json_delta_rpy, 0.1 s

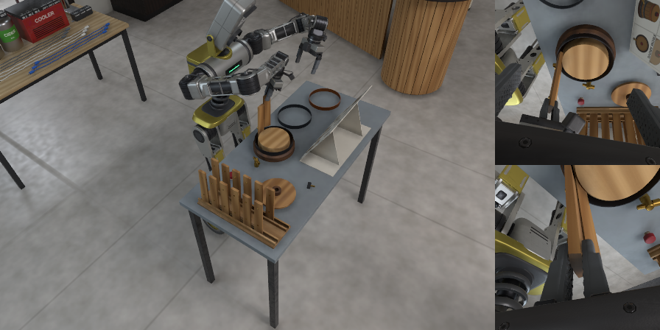R 243 74 271, -19 -29 -94, 88 -47 -4, 11. L 336 263 382, -11 -33 -94, 95 -31 0, 110. Base. Camera 1235 -1187 1499, -46 51 -73, 77 63 -6

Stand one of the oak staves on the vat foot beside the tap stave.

{"right": {"position": {"x": -1.0, "y": -1.9, "z": -4.3}, "grip": 0.00}}
